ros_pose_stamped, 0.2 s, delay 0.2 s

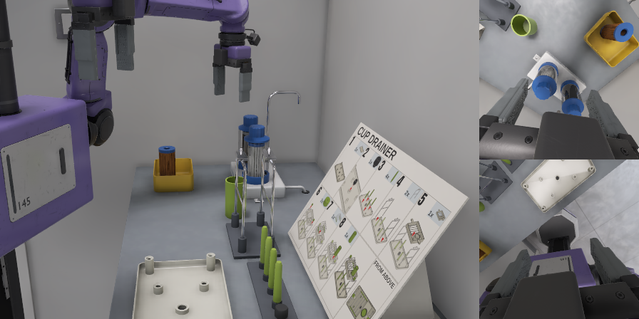R 350 -78 1174, 0 0 -100, 0 -100 0, 94. L 373 438 1040, 0 0 -100, -85 53 0, 94. Base. Camera 813 -777 1296, -31 90 -32, 94 33 2
right_pose: {position: {x: 0.3499, y: -0.0781, z: 1.1741}, orientation: {x: -1.000, y: 0.000, z: 0.000, w: 0.000}}
right_gripper: {position: 0.0940}
left_pose: {position: {x: 0.3728, y: 0.4380, z: 1.0395}, orientation: {x: 0.483, y: -0.876, z: -0.001, w: 0.000}}
left_gripper: {position: 0.0937}
base: {forward: 0.0000, left: 0.0000, turn_left: 0.000}

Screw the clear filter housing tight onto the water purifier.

finished: true
